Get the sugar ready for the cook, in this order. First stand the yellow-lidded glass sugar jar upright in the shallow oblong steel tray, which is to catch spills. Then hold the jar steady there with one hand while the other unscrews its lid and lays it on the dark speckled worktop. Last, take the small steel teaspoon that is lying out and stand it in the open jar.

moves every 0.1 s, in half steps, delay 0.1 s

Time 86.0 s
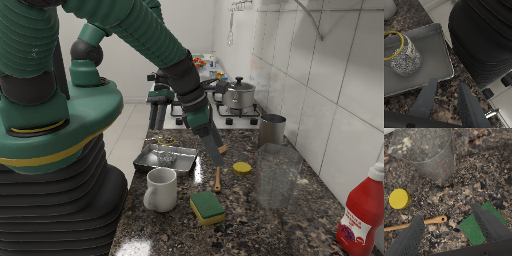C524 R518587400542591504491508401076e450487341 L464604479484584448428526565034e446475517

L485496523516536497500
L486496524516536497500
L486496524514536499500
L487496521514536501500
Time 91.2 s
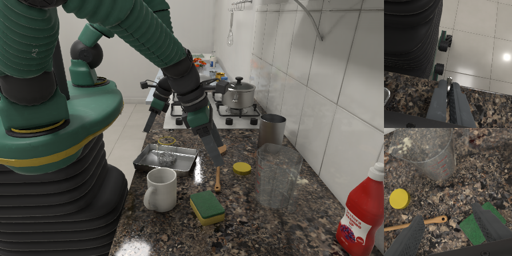C524 R518587400542591504491508401076e450487342 L453612493459591496499504600007e456475499

L515466462478468508500
L512466461478468508500
L512466461478466508500
L512466461478466508500
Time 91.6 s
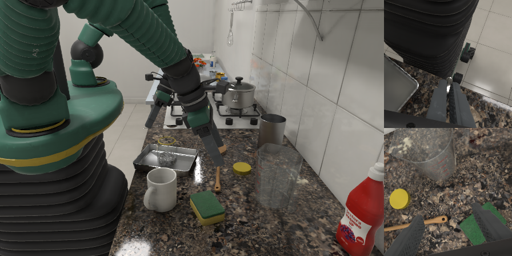C524 R518587400542591504491508401076e450487342 L456604485457587475477517596007e452474505

L514466460476468509500
L515466462478468511500
L515464462477470513500
L515462462477470513500
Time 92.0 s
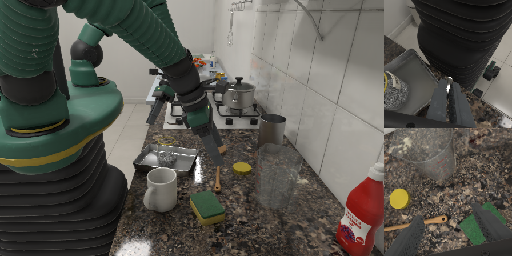C524 R518587400542591504491508401076e450487342 L460598477461579452454528584007e450474511

L513464463477470513500
L513464463476470515500
L513462463476472515500
L515462464477474516500
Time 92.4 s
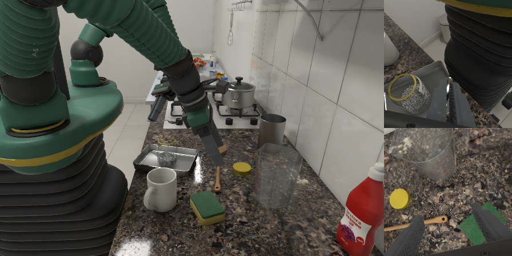C524 R518587400542591504491508401076e450487342 L463590469465566433434534567007e450476516

L515462464476474518500
L515462464476474518500
L515462464476476518500
L515462464475478520500
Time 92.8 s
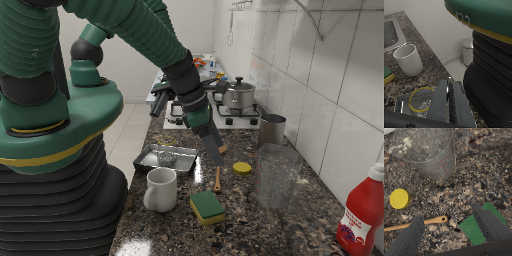C524 R518587400542591504491508401076e450487342 L467583462472549417419535548007e450479520

L516462466475478520500
L516460466474478522500
L516460466474480522500
L514460467474482522500
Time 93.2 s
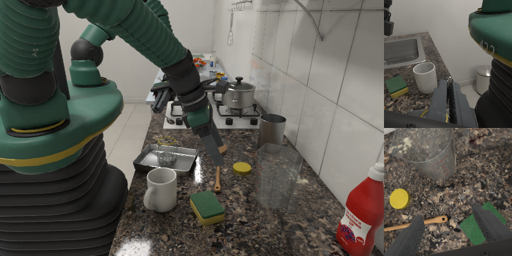C524 R518587400542591504491508401076e450487342 L470575454480530407408528528007e452484525

L514460467474482522500
L516460469472482523500e507534528
L516462469471482521500
L515464472473484520500
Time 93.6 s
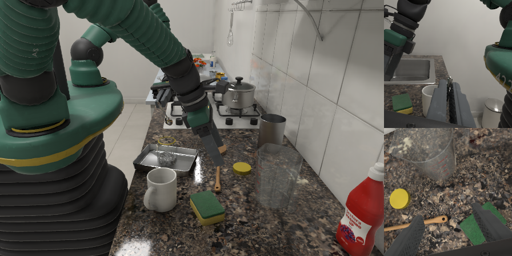C524 R518587400542591504491508401076e450487342 L474568448488512401403518514007e454489529

L514468473475486520500
L512476477478488518500
L507494484486490511500
L504508492492494506500
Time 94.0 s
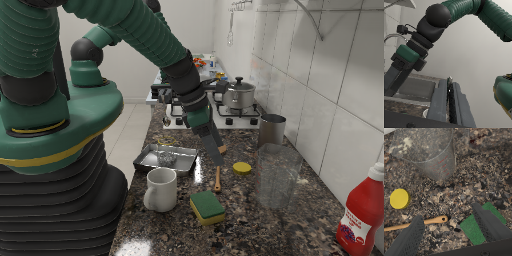C524 R518587400542591504491508401076e450487342 L478561442500490401400503500007e456497533

L499508496
L497502500
hold
hold
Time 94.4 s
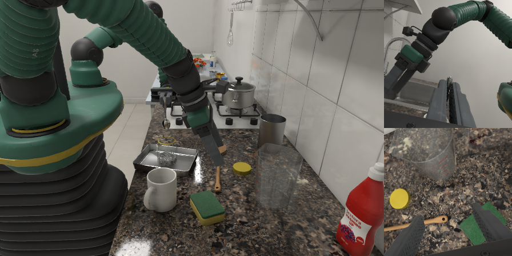C524 R518587400542591504491508401076e450487342 L478563441503486401400500497007e458501534

hold
L497520503
L498542504
L499554506
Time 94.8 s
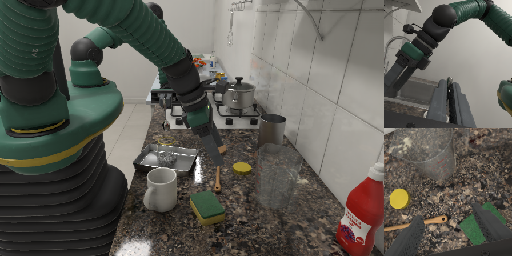C524 R518587400542591504491508401076e450487342 L478566441503486401400500497007e458502535

L499558508
L498556507
L497554505
L495550504
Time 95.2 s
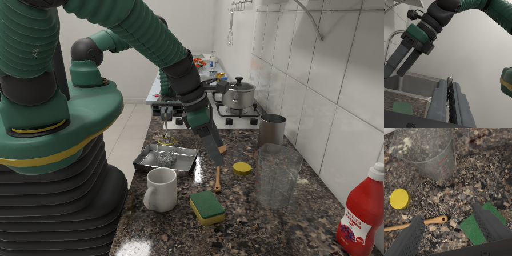C524 R518587400542591504491508401076e450487342 L479578442503486401400500497007e462514537

L497548503
L498540504
L498530504
L498520504
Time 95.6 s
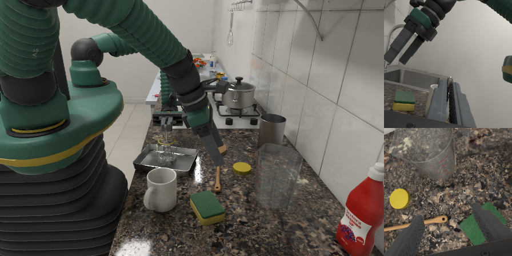C524 R518587400542591504491508401076e450487342 L478587443503486401400500497007e464524537

L498514504500500500514
L498508504
hold
hold
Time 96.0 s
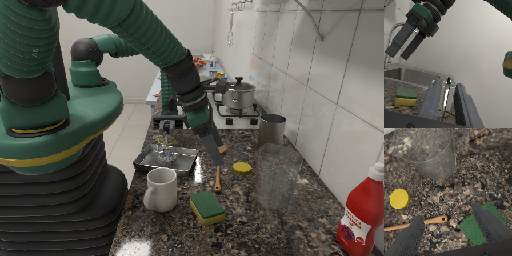C524 R518587400542591504491508401076e450487342 L478591444503486401400500497021e465527537

hold
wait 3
L497496497
hold
hold
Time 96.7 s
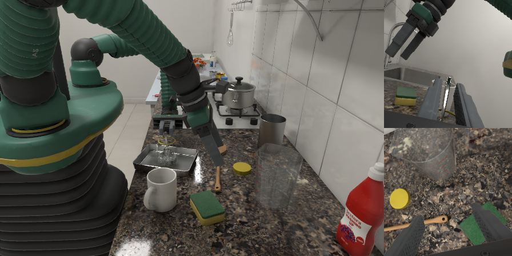C524 R518587400542591504491508401076e450487342 L478591444503486401400500497021e465527537

hold
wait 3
L497488521
L497476544500500500540
L495462563500500500540
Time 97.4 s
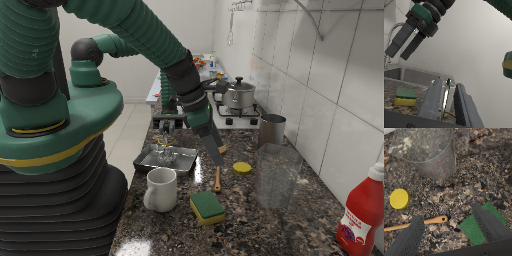C524 R518587400542591504491508401076e450487342 L478590445503486401400500497021e464526538

L495450572500500500540
L496438573500500500527
L498432567
L497438557
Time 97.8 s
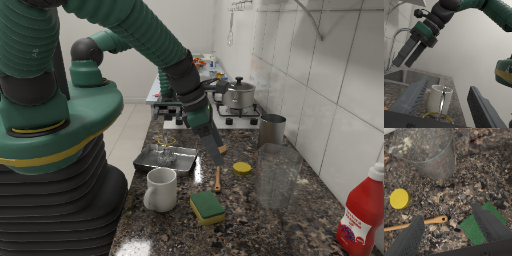C524 R518587400542591504491508401076e450487342 L478581460503487401400500497070e458515542

R499498498 L497446547
L497460534
L498472523
L497484513
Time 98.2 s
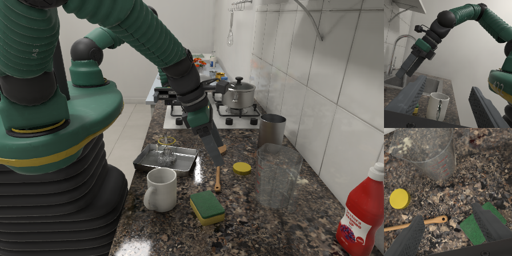C524 R518587400542591504491508401076e450487342 L478571469503487401400500497070e452504542

hold
hold
hold
hold
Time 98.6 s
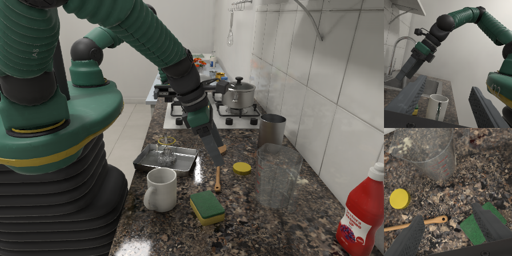C524 R518587400542591504491508401076e450487342 L477568472503487401400500497070e451503543

hold
hold
hold
hold
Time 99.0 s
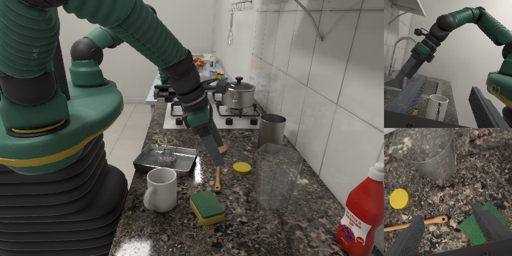C524 R518587400542591504491508401076e450487342 L477568472503486401400500497070e451503543

hold
hold
hold
hold
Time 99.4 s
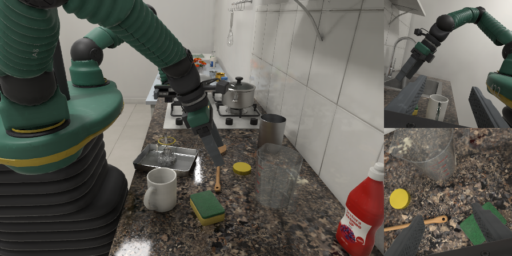C524 R518587400542591504491508401076e450487342 L477568472503486401400500497070e451503543

done
